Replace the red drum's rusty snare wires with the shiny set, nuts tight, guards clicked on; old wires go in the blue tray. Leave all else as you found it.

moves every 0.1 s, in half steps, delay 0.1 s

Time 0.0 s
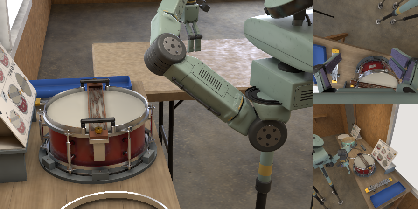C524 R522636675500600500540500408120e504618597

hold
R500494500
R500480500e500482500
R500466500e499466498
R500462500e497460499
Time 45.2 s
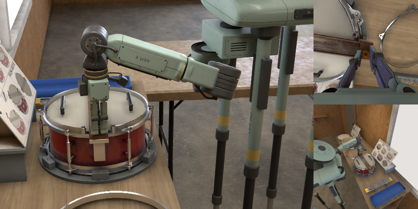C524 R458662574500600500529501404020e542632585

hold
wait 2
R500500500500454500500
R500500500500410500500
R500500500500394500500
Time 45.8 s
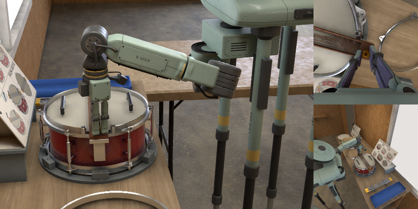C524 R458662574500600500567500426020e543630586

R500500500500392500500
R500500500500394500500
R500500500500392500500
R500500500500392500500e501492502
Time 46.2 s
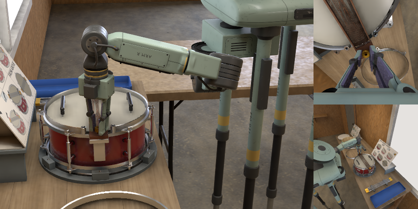C524 R458662574500600500599500488020e544625588

R500500500500394500500
R500500500500394500500e497504499
R500500500500392500500
R498500501502392499500e501494504
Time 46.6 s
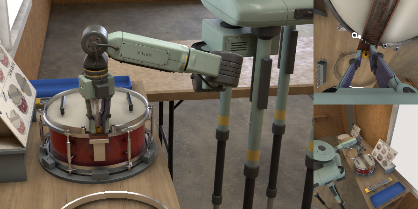C524 R458662574500600500577500564020e544624588

R498500501500394500500e499504498
R498500501500394500500
R498500501501396502500e501506497
R498500501501394502500
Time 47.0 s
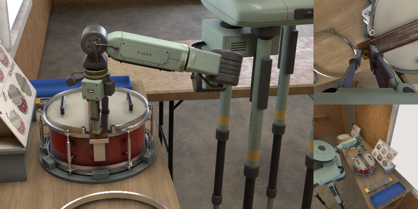C524 R458662574500600500506500600020e544624588

R498500501500394500500e499504498
R498500501500392500500e499506496
R498500501500394500500
R497500499498392501500e500500500
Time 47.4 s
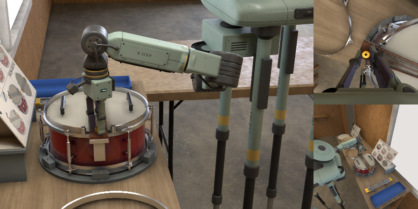C524 R458662574500600500432500573020e544623588

R497500499498394501500
R497500499500396500500e497504499
R497500499500394500500e497508497
R497500499500392500500e500500500
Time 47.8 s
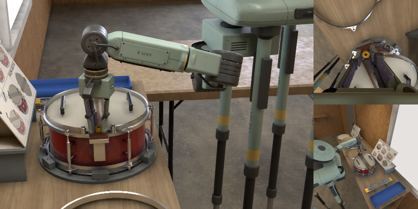C524 R458662574500600500400500501020e544625588

R497500499498392501500e499504498
R497500499498392501500
R499500498500394500500e497504499
R499500498500394500500
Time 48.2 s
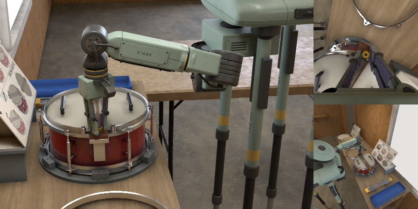C524 R458662574500600500430500429020e544624588

R499500498500398500510e504490505
R499500498500438500507
R499500498500478500500
hold
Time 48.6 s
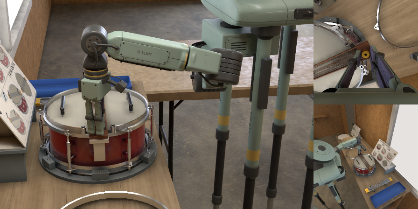C524 R458662574500600500472500404027e544623588

R500500500500508500500
R500500500500546500500
R500500500500584500500
R500502500500600500500
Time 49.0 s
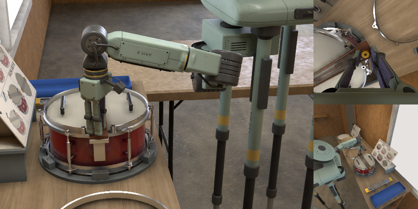C524 R458662574500600500442500418027e544625587

R500502500500602500500
R500500500498602501500
R500500500498604501500
R500500500500602500500e500502500
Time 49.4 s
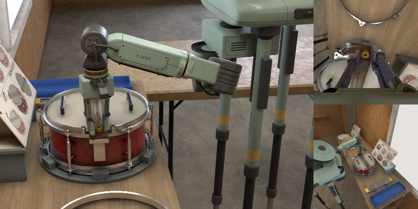C524 R458662574500600500401499483027e543630585

R500500500500602500500
R502498499500604500500e497508497
R500500500500604500500e501494502
R500502500500604500500
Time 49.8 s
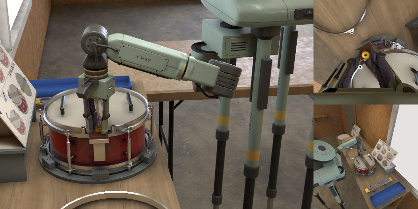C524 R458662574500600500418499558027e543630585

R501500502500604500500e501496502
R500500500500604500500e501494502
R500500500498604501500
R500500500498604501500e499502498
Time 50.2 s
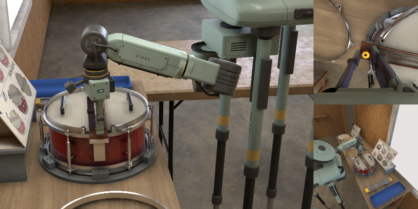C524 R458662574500600500484500599027e543630585

R500500500500604500500e501494502
R500500500500602500500
R500500500500604500500e501496502
R500500500500602500500
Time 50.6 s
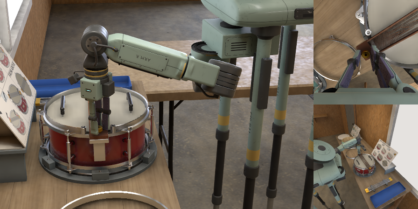C524 R458662574500600500559500580027e543630585

R500498500500602500500e495506497
R500502500500604500500e501494502
R500502500500602500500
R500498500500604500500e497508497
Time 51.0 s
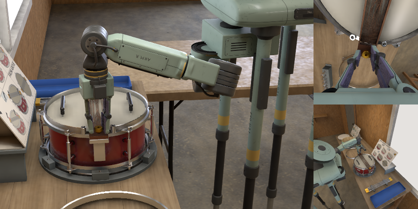C524 R458662574500600500599500515027e543630585

R500500500500604500500e501494502
R500500500498602501500
R500500500498598501500e499506498
R500500500500560500500
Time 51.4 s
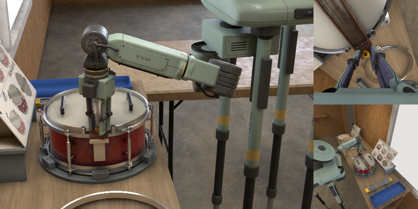C524 R458662574499600500578500437027e542631585

hold
R500500500
R500500500500500500485
hold
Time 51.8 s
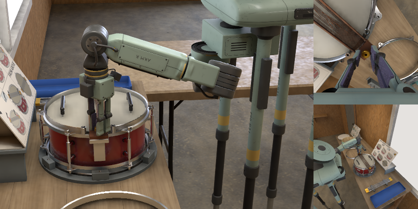C524 R458662574499600500576500435025e542631585

hold
hold
hold
hold
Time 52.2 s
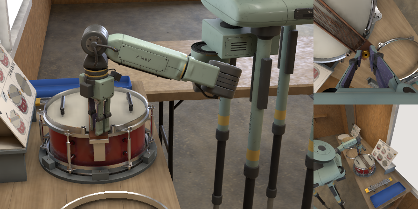C524 R458662574500600500576500435020e542631585

hold
hold
R499500498500456500500
R499500498500412500500
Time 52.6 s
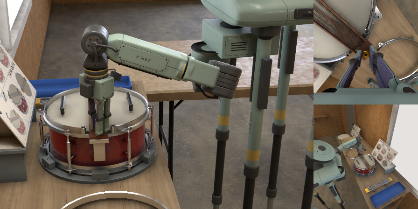C524 R458662574500600500584500446019e543630585

R500500500500398500500
R500500500500396500500
R500500500500396500500
R500500500500398500500
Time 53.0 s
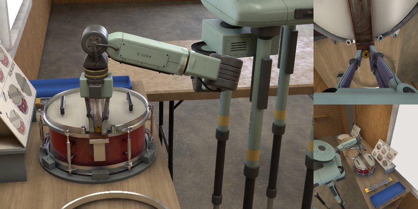C524 R458662574500600500598500520019e544625587

R500500500500396500500e501496502
R500500500500398500500
R500500500500398500500e497506497
R500500500500396500500
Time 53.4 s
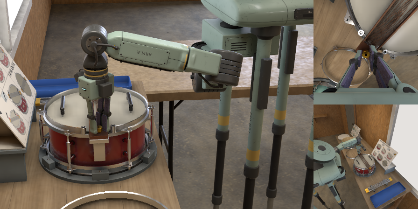C524 R458662574500600499555500584019e544624588

R500500500501396502500e501496502
R500502500501398502500e501506497
R500502500500396500500
R498502501500396500500e497506497
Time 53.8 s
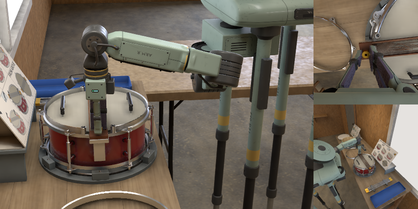C524 R458662574500600500479500598019e544624588

R498502501500396500500
R498502501500398500500e501496502
R498502501501396502500e501506497
R498502501501398502500
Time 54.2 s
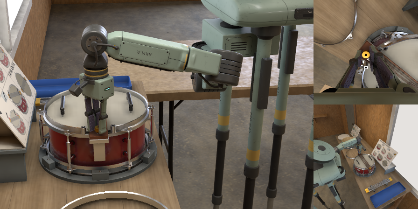C524 R458662574500600500415500553019e544624588

R498502501500398500500e497506497
R498502501500396500500
R497502499500396500500e501496502
R500502500500398500500e499508496
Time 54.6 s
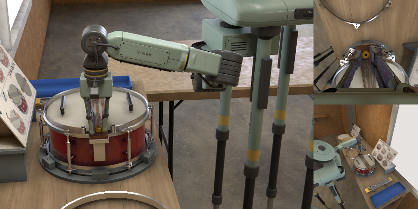C524 R458662574500600500403500478019e544624588

R500502500500398500500
R499500498500402500500e501496502
R500498500500440500500
R498494501500478500500
